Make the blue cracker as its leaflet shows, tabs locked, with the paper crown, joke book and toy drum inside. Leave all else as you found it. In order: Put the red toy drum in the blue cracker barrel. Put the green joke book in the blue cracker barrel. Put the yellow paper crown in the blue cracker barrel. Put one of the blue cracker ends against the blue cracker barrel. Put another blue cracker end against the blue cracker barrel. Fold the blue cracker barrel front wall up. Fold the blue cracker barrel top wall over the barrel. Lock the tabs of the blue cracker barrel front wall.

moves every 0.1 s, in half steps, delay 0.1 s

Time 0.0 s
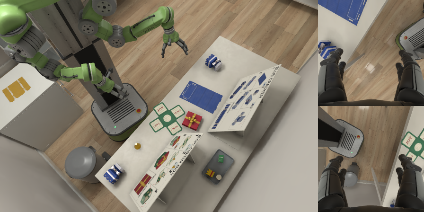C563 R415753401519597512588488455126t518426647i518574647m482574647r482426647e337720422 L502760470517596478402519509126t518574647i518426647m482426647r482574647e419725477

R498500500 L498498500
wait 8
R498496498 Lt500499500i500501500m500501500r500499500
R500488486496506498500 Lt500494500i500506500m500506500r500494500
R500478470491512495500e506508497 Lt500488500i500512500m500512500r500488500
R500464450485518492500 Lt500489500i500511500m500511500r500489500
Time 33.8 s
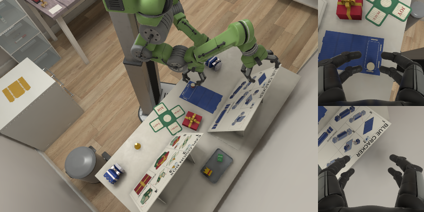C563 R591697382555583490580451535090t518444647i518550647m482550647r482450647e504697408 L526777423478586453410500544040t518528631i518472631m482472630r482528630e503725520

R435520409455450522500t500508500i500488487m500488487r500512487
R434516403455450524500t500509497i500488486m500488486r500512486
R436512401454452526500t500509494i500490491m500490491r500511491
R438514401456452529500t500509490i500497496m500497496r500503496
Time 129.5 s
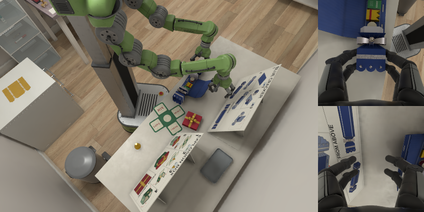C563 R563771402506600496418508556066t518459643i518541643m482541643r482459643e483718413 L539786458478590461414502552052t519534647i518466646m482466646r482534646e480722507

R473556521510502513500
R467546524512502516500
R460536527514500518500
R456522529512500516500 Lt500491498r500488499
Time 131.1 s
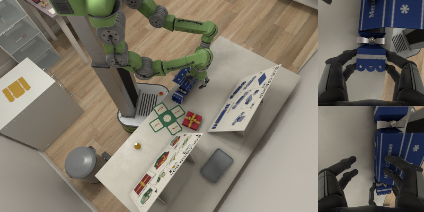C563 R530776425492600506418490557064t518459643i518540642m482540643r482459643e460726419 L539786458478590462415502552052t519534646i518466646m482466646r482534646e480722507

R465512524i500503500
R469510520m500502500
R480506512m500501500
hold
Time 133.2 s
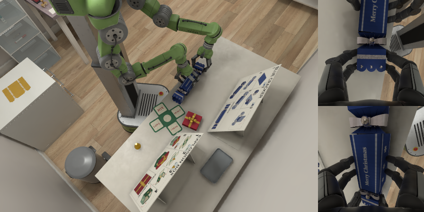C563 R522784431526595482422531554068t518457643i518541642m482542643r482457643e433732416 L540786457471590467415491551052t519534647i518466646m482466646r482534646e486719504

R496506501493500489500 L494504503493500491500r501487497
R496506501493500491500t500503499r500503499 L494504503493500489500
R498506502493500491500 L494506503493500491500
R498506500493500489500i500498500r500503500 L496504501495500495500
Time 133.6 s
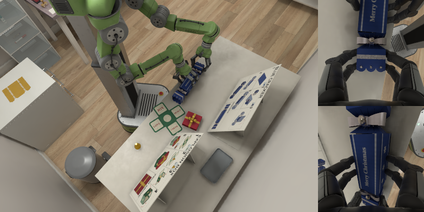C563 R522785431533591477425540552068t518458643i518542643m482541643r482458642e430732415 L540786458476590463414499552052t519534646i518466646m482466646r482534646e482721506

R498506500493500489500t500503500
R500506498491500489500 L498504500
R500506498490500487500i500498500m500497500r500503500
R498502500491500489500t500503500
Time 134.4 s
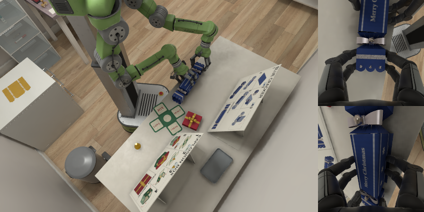C563 R522786431545584469431554548066t518459643i518541643m482541642r482459643e427732412 L539786458478590461415502552052t519534646i518465646m482465646r482533646e481722507

hold
Rm500498501
hold
Rt500500504i500501504m500501505r500500504 Lt500494499i501508499m501510498r501491499
R500500498503500504500t500494505i500507505m500508505r500493505 L498502500t500498500i500503500m500503500r500497500
R502498498509500511500t500488504i500513504m500513504r500488504 Lt500501500i500499500m500499500r500501500
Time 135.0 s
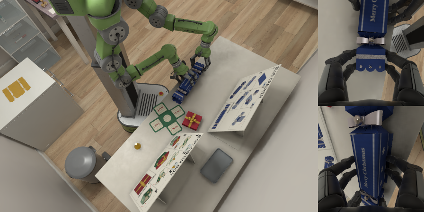C563 R522786431545584470431554548068t518458645i518542645m482542645r482458645e427732411 L539786458478590461415502552053t519534646i518465646m482465646r482534646e481722507

R502498498510500515500i500514502m500515502 Lt500501500i500499500m500499500r500501500
R502498498512500518500t500494499i500514500m500514500r500495499 Lt500502500i500499500m500499500r500502500
R500496498514500520500t500499499i500509499 Lt500502500i500498500m500498500r500502500
R500488500512500518500 L498496502t500506500i500494500m500495500r500506500
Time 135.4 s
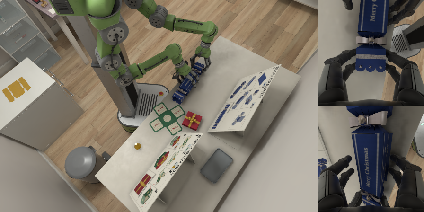C563 R522785431534591477425541552092t518447647i518555648m482555648r482447647e430732414 L539787458478590461414501552057t519536646i518463646m482463646r482536646e481722507

R498476500507500511500i500498500m500498499 L499478504t500511500i500489500m500489500r500511500
R498462500i500496500m500496499 L501458506t500510500
R496444499m500496499 L501438510r500507500
R492430499500500500500 L494426515502498496500
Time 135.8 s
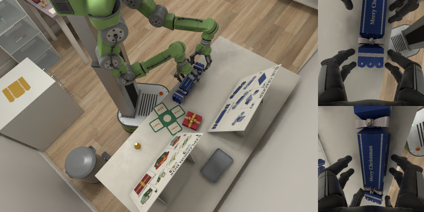C563 R522779431528594482422533554091t518447647i518555647m482554647r482447646e433731416 L540781459479590461414502552077t519547646i518453646m482453646r482546646e480721507

R474426497507498495500 L477426525505492480500
R451428492514494488500 L457432535507486463500
R433432487516492484500 L445438539508484455500
R429438487518492484500 L440442541508482455500
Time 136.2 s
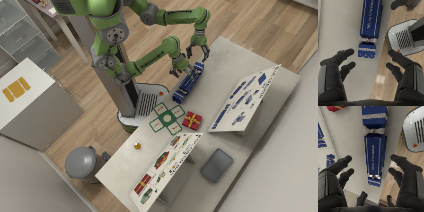C563 R515764430534593489423534554090t518447647i518554647m482553647r482447646e427729414 L535766465499593464412517545080t519548646i518452646m482452646r482548646e467720511

R443454491514494488500 L454454532507486465500
R465468493509496491500 L471470523503490474500
R486486496505498495500 L490488513
R498498500 L501498506501498496500
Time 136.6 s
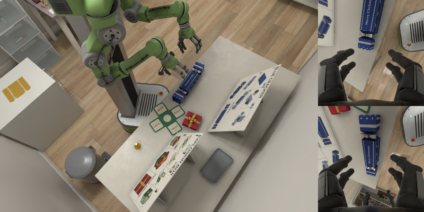C563 R504754428542591499424536554090t518447647i518554647m482553647r482447646e410725410 L526757472525591468415536538080t519548646i518452646m482452646r482548646e444721520

R502500500 L504500501
hold
hold
hold
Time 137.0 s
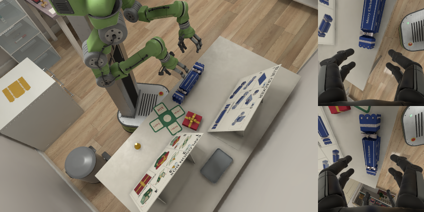C563 R505754428542591499424536554090t518447647i518554647m482553647r482447646e408724410 L527757472526591468415537538080t519548646i518452646m482452646r482548646e443720521

R498500500 L496500499
R498502500
hold
L500500498
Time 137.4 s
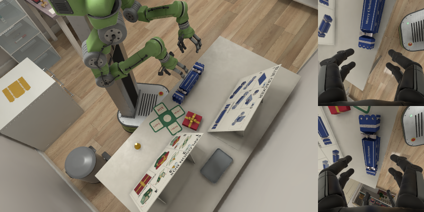C563 R504754428543590499424536554090t518447647i518554647m482553647r482447646e408724410 L527757472526591468415537538080t519548646i518452646m482452646r482548646e443720521

hold
hold
hold
hold
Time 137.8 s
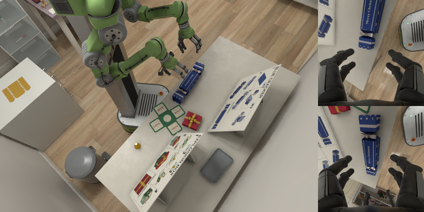C563 R504754428543591499424536554090t518447647i518554647m482553647r482447646e408724410 L527757471526591468415537538080t519548646i518452646m482452646r482548646e443720521

hold
hold
hold
hold
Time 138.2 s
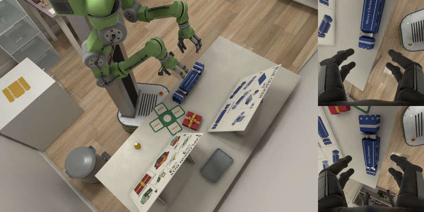C563 R504754428543591499424536554090t518447647i518554647m482553647r482447646e408724410 L527757471526591468415537538080t519548646i518452646m482452646r482548646e443720521

hold
hold
hold
hold
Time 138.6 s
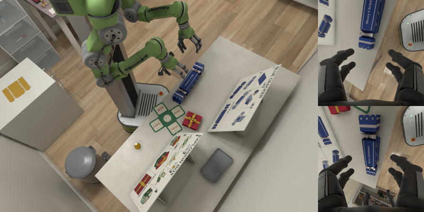C563 R504754428543591499424536554090t518447647i518554647m482553647r482447646e408724410 L527757471526591468415537538080t519548646i518452646m482452646r482548646e443720521

done
